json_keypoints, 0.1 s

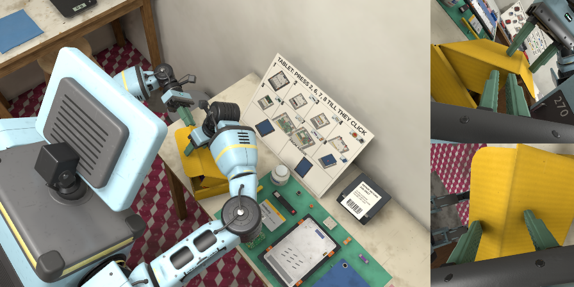R 494 23 159, -33 26 -91, 94 -1 -35, 62. L 547 126 135, -21 -97 -13, -69 6 72, 12. Base. Camera 146 -500 1261, 32 39 -86, 77 -64 0
{"right": {"points": [534.0, -7.6, 267.4, 455.8, 23.6, 172.7, 532.4, 22.5, 144.3]}, "left": {"points": [572.5, 242.4, 150.4, 535.8, 127.1, 146.2, 557.8, 125.3, 123.2]}, "base": [0.0, 0.0, 0.000]}

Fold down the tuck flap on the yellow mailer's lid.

{"right": {"points": [533.9, -7.4, 267.3, 455.8, 23.7, 172.5, 532.3, 22.7, 144.2]}, "left": {"points": [567.8, 255.6, 153.0, 519.7, 142.2, 164.1, 550.9, 139.8, 112.9]}, "base": [-0.1, 0.1, 0.000]}
